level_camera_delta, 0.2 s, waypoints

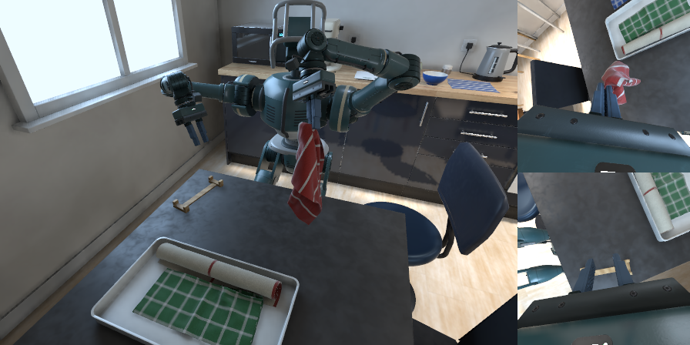R -201 447 909, 35 88 -33, -54 -10 -84, 33. L 141 290 680, 2 81 -58, -53 50 68, 2. Base. Camera 705, 0 54 84, 100 0 0

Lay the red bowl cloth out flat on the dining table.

R509494483492501486500 L494501500500501501498 B500500500
